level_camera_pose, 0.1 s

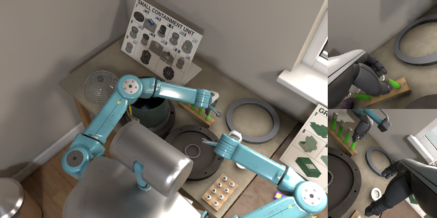R 254 1149 611, -1 100 0, 58 1 81, 90, tips 15 -6 124, 21 99 125, 4 99 125. L 206 1202 839, 0 100 0, -48 0 -88, 27, tips 15 -26 124, 21 -68 125, 4 -68 125. Base. Camera 2050, 0 82 57, 100 0 0
R564787403499600500558501581090t500500500i500500500m500500500 L552800460500600500452500412027t500500500i500500500m500500500 B500500500

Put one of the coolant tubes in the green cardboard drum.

R564787403499600500558500581090t500501500 L552800460500600500452500412018t500495500i500504500m500505500
